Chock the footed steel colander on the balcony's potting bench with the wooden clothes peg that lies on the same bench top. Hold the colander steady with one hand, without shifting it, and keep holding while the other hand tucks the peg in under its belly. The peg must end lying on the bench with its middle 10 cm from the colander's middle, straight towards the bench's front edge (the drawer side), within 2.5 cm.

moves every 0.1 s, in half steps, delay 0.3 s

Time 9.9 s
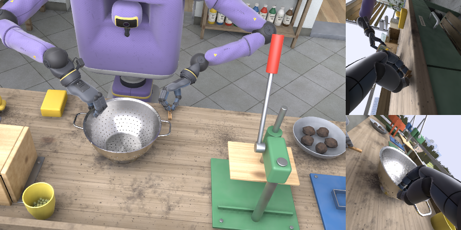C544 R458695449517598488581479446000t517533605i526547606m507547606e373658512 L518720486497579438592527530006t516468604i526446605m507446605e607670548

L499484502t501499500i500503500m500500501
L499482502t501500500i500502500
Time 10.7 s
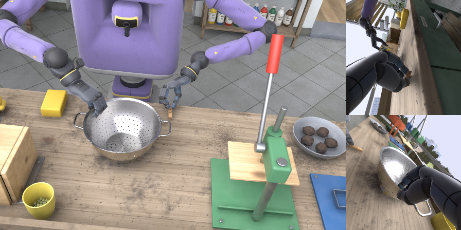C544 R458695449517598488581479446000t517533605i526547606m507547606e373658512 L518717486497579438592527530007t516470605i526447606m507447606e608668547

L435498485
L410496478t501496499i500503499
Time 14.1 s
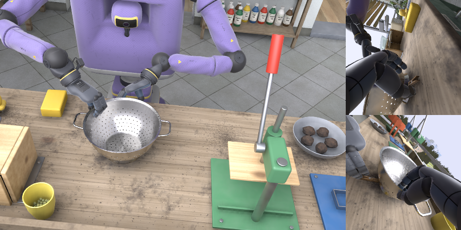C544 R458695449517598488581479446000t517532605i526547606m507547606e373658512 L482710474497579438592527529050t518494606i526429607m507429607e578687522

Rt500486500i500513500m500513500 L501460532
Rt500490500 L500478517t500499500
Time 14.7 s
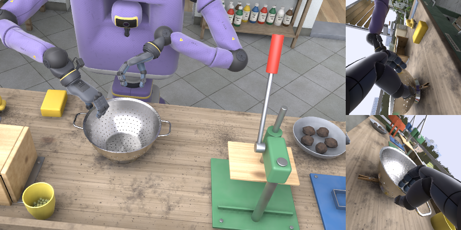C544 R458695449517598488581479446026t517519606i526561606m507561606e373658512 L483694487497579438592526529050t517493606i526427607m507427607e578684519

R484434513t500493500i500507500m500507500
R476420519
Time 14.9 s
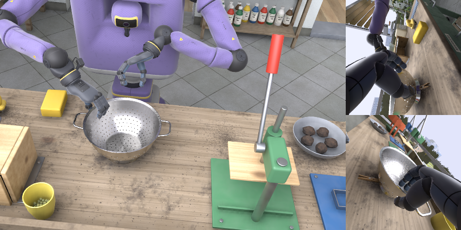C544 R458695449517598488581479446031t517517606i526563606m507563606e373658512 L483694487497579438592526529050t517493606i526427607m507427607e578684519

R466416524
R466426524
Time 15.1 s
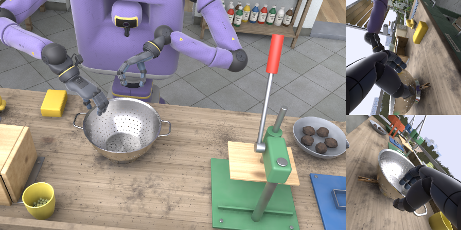C544 R457690450517598488581479446040t516512606i526568606m507568606e371656512 L483694487497579438592526529050t517493606i526427607m507427607e578684519

R474446520
R487470512
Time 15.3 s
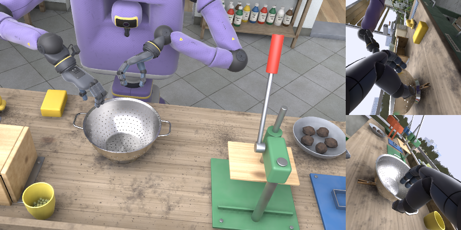C544 R454682451517598488581479446048t516508606i526572606m507572606e368652513 L483694487497579438592526529050t517493606i526427607m507427607e578684519

R495488507
hold
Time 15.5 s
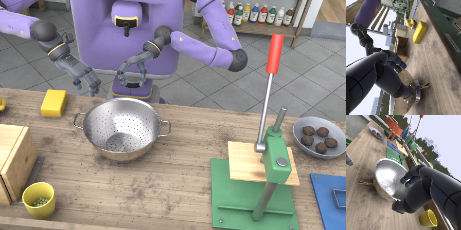C544 R450674454517598488581479446049t516508606i526573606m507573606e365649515 L483694487497579438592526529050t517493606i526427607m507427607e578684519

hold
hold
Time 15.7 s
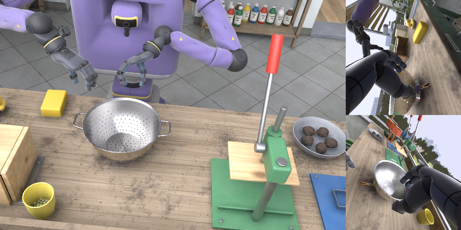C544 R449670455517598488581479446050t516508606i526573606m507573606e363647516 L483694487497579438592526529050t517493606i526427607m507427607e578684519

hold
hold
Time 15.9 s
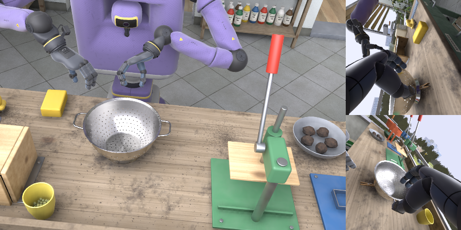C544 R448670455517598488581479446050t516508606i526573606m507573606e363647516 L483694487497579438592526529050t517493606i526427607m507427607e578684519

R502498501
hold
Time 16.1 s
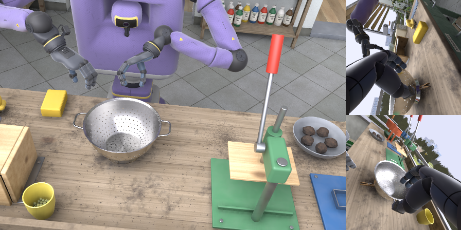C544 R448670455517598488581479446050t516508606i526573606m507573606e363647516 L483694487497579438592526529050t517493606i526427607m507427607e578684519

hold
R501498503
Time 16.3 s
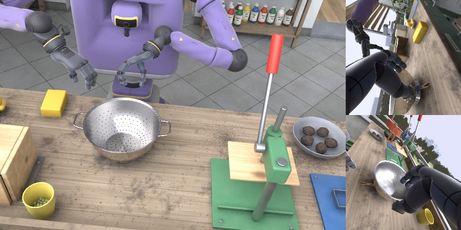C544 R448670455517598488581479446050t516508606i526573606m507573606e363647516 L483694487497579438592526529050t517493606i526427607m507427607e578684519

hold
hold
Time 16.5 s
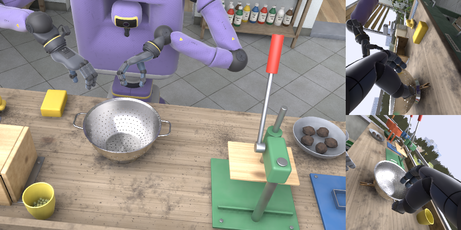C544 R449670455517598488581479446050t516508606i526573606m507573606e363647516 L483694487497579438592526529050t517493606i526427607m507427607e578684519

hold
hold
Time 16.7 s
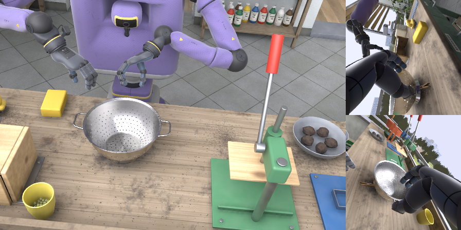C544 R449670455517598488581479446050t516508606i526573606m507573606e363647515 L483694487497579438592526529050t517493606i526427607m507427607e578684519

hold
hold
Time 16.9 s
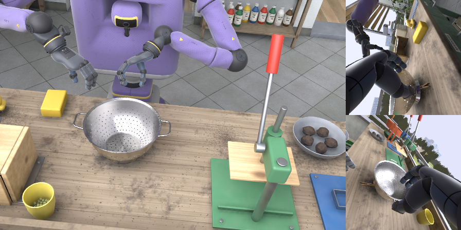C544 R449670455517598488581479446050t516508606i526573606m507573606e364647515 L483694487497579438592526529050t517493606i526427607m507427607e578684519

hold
hold
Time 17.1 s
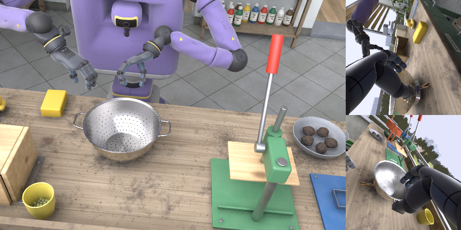C544 R449670455517598488581479446050t516508606i526573606m507573606e364647515 L483694487497579438592526529050t517493606i526427607m507427607e578684519

hold
hold
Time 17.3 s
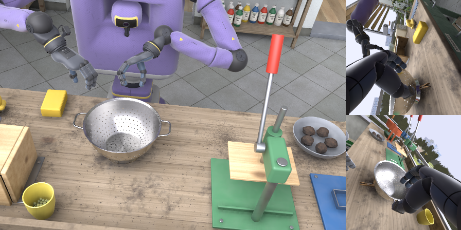C544 R449670455517598488581479446050t516508606i526573606m507573606e364647515 L483694487497579438592526529050t517493606i526427607m507427607e578684519

hold
hold
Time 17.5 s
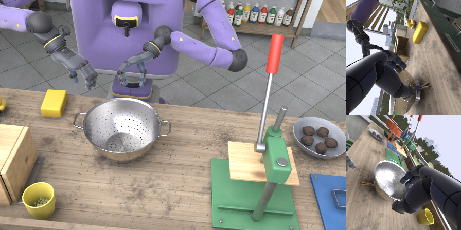C544 R449670455517598488581479446050t516508606i526573606m507573606e364647515 L483694487497579438592526529050t517493606i526427607m507427607e578684519

hold
hold
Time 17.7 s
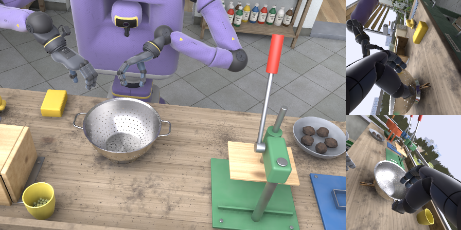C544 R449670455517598488581479446050t516508606i526573606m507573606e364647515 L483694487497579438592526529050t517493606i526427607m507427607e578684519

hold
hold
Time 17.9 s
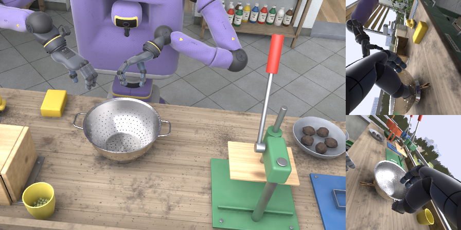C544 R449670455517598488581479446050t516508606i526573606m507573606e364647515 L483694487497579438592526529050t517493606i526427607m507427607e578684519

done
